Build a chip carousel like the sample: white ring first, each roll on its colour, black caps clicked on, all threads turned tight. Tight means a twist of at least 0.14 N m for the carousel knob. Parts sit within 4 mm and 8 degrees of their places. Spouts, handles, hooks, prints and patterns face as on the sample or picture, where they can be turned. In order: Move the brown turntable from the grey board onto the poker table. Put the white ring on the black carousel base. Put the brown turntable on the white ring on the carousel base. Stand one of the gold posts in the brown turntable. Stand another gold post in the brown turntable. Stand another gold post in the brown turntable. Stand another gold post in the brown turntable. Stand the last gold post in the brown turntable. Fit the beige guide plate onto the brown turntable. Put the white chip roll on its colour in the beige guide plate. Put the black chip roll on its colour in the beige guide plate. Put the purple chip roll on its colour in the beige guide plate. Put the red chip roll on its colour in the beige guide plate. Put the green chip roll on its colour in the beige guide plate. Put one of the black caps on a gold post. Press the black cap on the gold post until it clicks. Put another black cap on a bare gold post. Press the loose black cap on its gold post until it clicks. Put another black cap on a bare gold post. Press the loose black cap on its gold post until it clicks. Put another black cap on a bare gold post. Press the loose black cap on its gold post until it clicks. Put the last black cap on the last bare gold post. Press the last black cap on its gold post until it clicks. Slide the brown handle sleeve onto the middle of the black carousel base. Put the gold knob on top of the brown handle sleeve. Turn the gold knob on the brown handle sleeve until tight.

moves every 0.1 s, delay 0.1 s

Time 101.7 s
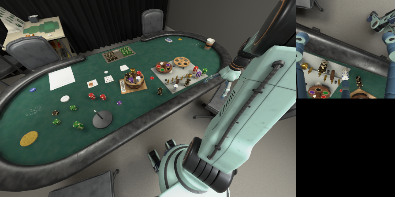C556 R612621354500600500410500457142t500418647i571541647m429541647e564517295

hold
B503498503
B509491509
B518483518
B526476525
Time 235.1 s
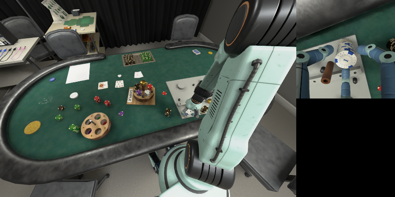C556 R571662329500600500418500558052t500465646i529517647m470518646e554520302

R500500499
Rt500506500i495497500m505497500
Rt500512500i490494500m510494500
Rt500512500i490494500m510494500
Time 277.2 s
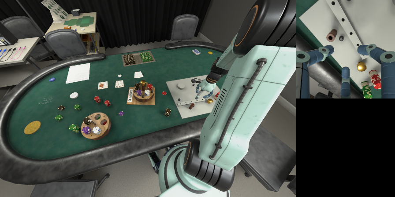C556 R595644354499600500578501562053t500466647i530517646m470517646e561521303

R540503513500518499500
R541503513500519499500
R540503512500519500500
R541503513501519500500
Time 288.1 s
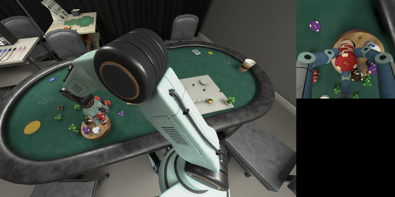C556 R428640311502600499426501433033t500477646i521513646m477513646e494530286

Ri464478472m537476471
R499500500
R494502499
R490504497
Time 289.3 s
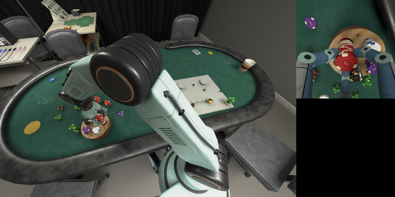C556 R426644310499600500423500436033t500477646i521513646m477513646e491531286

R500509500500501500500
R500510500
R500513500
R500515500
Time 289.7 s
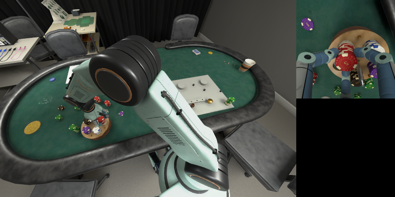C556 R426649310499600500423500437033t500477646i521513646m477513646e490533287

R500514500
R500511500
R500507500
hold
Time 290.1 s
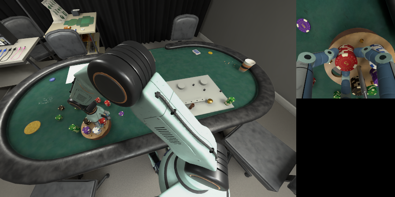C556 R425654310499600500423500436033t500477646i521513646m478513646e487536288

hold
hold
Rt500515493i480487489m521487488
Rt500501500i499500500m501500500
Rt500498500i502501500m498501500
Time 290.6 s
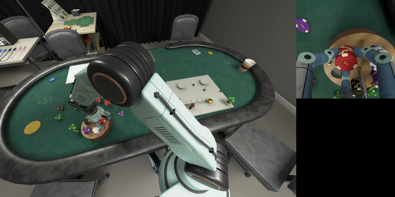C556 R425655310499600500423499437034t500476646i522513646m477513646e487536288

Rt500497500i503502500m497502500
Rt500492500i506503500m494503500
Rt500490500i507504500m493503500
Rt500494500i505502500m496502500
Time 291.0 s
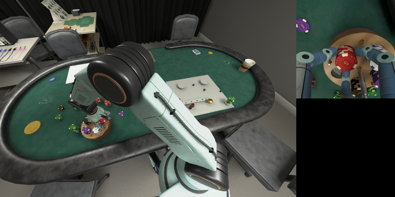C556 R425655310499600500423499437042t500472646i525515646m474516646e488536288

Rm499500500
R500494500
R500483500
R509474502
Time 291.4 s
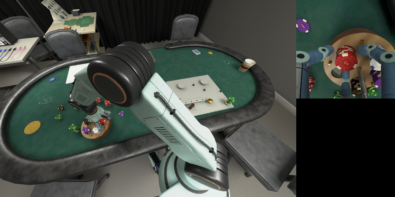C556 R426653310499600500423500437052t500466646i530517646m470517646e489534287

R524470505500501500500
R538476508500504500500
R547488509500506500500
R552496510500507500500
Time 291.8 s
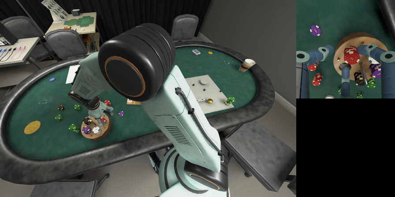C556 R435643312499600500421499439052t500466646i530517646m470517646e498526286

R553500511500507499500
R552501511500507499500
R552501511500507499500
R554501511500507499500
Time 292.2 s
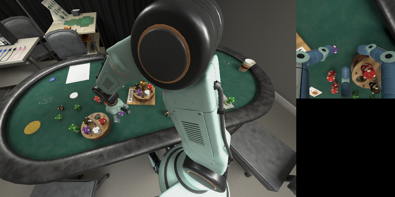C556 R460642317498600501414499448052t500466646i530517646m470517646e514517285

R554501511500507499500
R553501511500508499500
R553501511500508499500
R553501511500507499500
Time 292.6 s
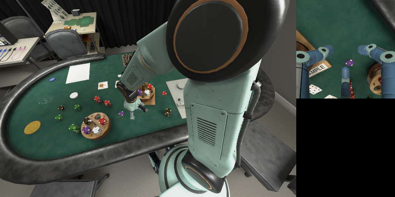C556 R484643321499600500409499458052t500466646i530517646m470517646e525513283

R554502511500507499500
R554502511500507499500
R553501511500507499500
R554501511500507499500
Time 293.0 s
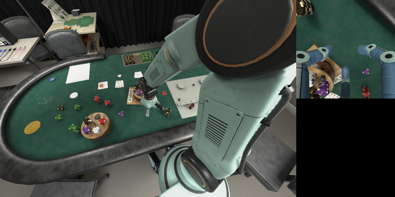C556 R507643326499600500405499468052t500466646i530517646m470517646e533511281

R553501511500507499500
R554502511500508499500
R554502511500508499500
R553501512500507499500
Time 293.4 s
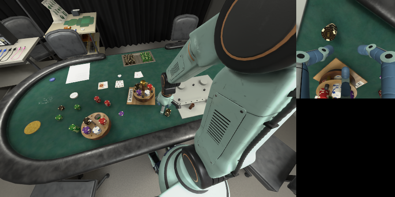C556 R530644330499600500402499479052t500466646i530517646m470517646e538510282

R554501512500507499500
R554502512500507499500
R554502512500507499500
R554502511500507499500
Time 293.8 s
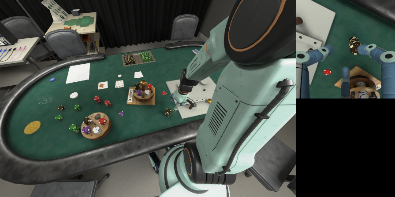C556 R553645335498600500401498490052t500466646i530517646m470517646e544512287

R555502511500508499500
R555502512500508499500
R554502512500507498500
R554502512500507499500
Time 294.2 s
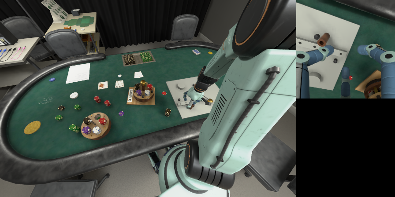C556 R573645338498600500400498500052t500466646i530517646m470517646e550514292

R554502512500507499500
R553502512500507499500
R553502511500507499500
R553502511500507499500
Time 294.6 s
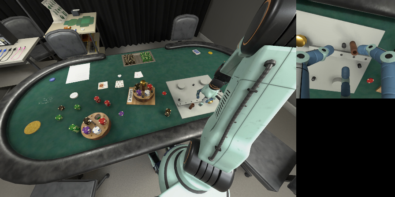C556 R597646343499600500401499511052t500466646i530517646m470517646e562519298

R554502511500508499500
R554502511500508499500
R553502511500507499500
R553502510500507499500
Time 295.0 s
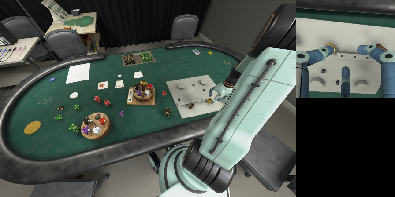C556 R623646348499600500403499523052t500466646i530517646m470517646e578528305

R553502510500507499500
R552502510501507499500
R551502510501507499500
R548502510500506499500
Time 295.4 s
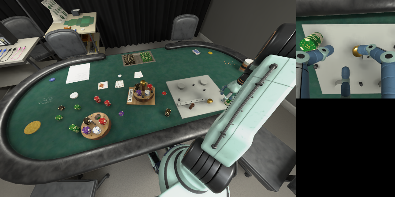C556 R646647352499600500406499533052t500466646i530517646m470517646e592538308

R542503509500505499500
R532505507500504499500
R520506504
R511505502
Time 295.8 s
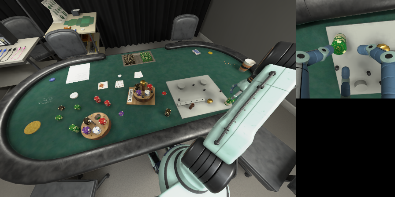C556 R662649356500600499408500540052t500466646i530517646m470517646e601548310

hold
hold
hold
R500509500
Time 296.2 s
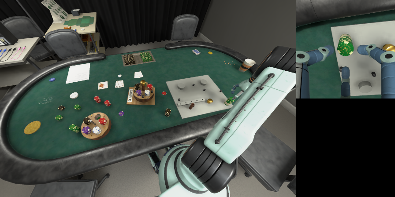C556 R664650356500600500408500540052t500466646i530517646m470517646e602549310

R501518500
R500522500
R500518501
R499516500
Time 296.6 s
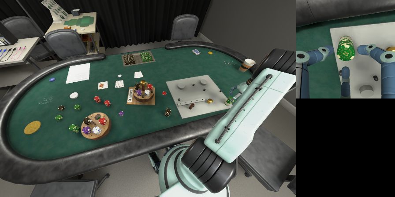C556 R664656356500600500408500540052t500466646i530517646m470517646e603552311

R500513500
R500508500
hold
hold
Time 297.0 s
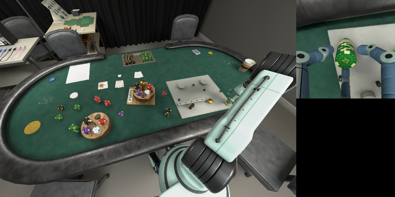C556 R664661356500600500408500540052t500466646i530517646m470517646e604555312

Rt500505500i496498500m504498500
Rt500511500i491495500m510495500
Rt500511500i491495500m510495500
Rt500501500i499500500m501500500
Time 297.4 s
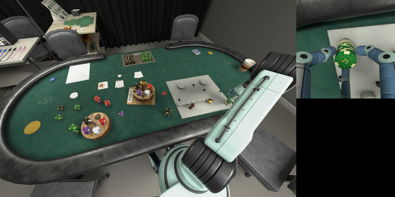C556 R664661356500600500408500540038t500474647i524514646m477514647e604555312

Rt500507496i490494495m510494495
Rt500519490i475485485m525485485
Rt500530483i464479474m536479473
Rm534480475
R500498500i466480476
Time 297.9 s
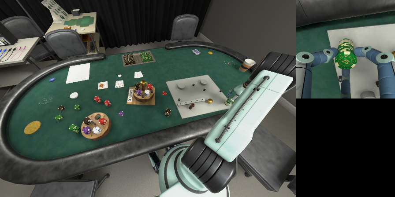C556 R664661356500600500408500540034t500475645i522513645m479513645e604555312

R500493500m533480476
R500487500
R500481500
R500477500
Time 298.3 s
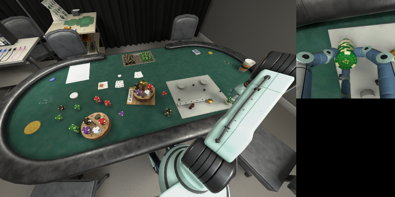C556 R664658356500600500408500540033t500476645i522513645m479513645e603552311

R500480500
R500485500
R501492500
R500497500
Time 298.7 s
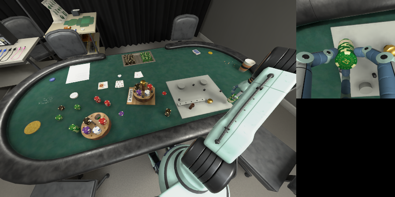C556 R664650356500600500408500540033t500476645i522513645m479513645e602549310

hold
hold
R497489500
R491478499
R476474496500501500500
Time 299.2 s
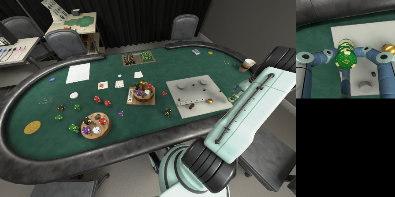C556 R663647356500600500408500540033t500476645i522513645m479513645e600546309

R461479494500502500500
R450485493500504500500
R446492492500505501500
R445496492500504501500
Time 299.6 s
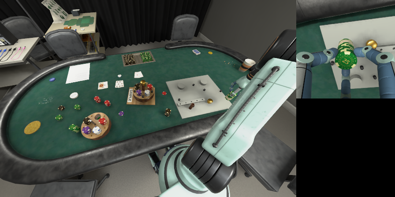C556 R646639353501600500410501544033t500476645i522513645m479513645e586532305

R447497492500504501500
R446498492499505500500
R447498492499505500500
R446497493500504501500
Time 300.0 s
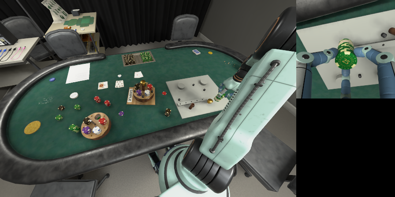C556 R622639350501600500413501550033t500476645i522513645m479513645e571523301

R447497493500504501500
R446498492499504501500
R447498492499504501500
R447497492500505501500
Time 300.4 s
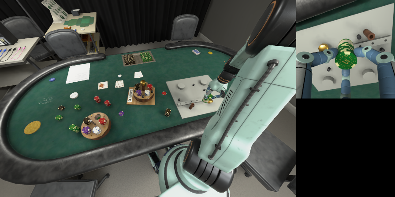C556 R599638347501600500416501555033t500476645i522513645m479513645e559516295

R447497492500505501500t500527485i466479475
R446498492500504501500
R445498493500504501500
R447497493500505501500
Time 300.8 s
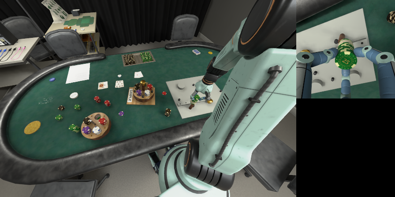C556 R576637343500600500420500561033t500476645i522513645m479513645e548512288

R446497492499505501500
R446498492499504501500
R446498493500504501500
R445498492500504501500
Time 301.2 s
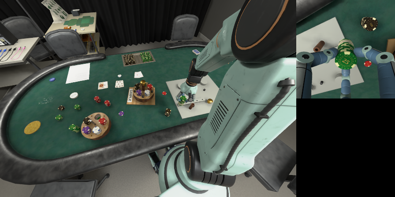C556 R553636340500600499425501566033t500476645i522513645m479513645e542510282

R445498492500505501500
R445498493500505501500
R445498493500504501500
R445498493499504501500
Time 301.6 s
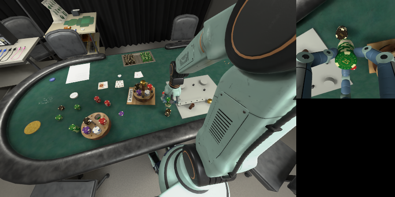C556 R529636337500600500430500571033t500476645i522513645m479513645e538509279

R445498493499505501500
R446498493500505501500
R446498493500504501500
R446498493500504501500
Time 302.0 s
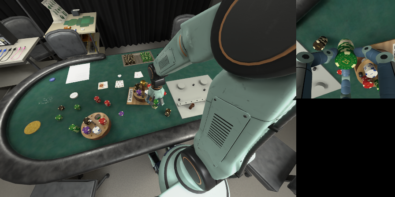C556 R506635333500600500435501576033t500476645i522513645m479513645e533511280

R445498493500504501500i466478475m532479476
R446498493500504501500
R445498493499505501500
R446498493499505501500
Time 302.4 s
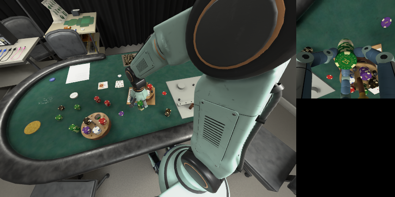C556 R482634330500600500440500580033t500476645i522512645m479512645e524514284

R445498493500504501500
R445499492500504501500
R445499492500505500500
R446498493500505500500
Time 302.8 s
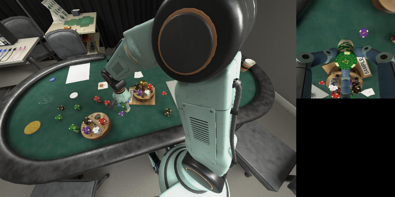C556 R459633326500600499446501584033t500476645i522512645m479512645e512519287

R446498492500504501500
R447499492500504501500
R446499492500504501500
R449500493500504501500
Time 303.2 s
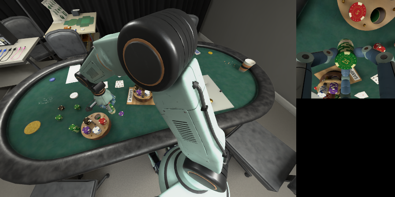C556 R435633323500600499451501587033t500476645i522512645m479512645e498527289

R452503493500504501500
R460509494500503501500
R469514495
R483515497
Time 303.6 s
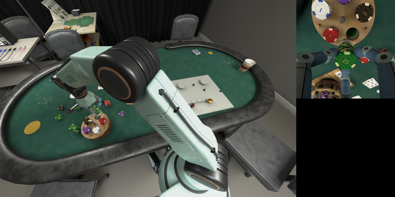C556 R417634321500600499456501590033t500476645i522512645m479512645e489535289

R492514499
R498508500
hold
hold
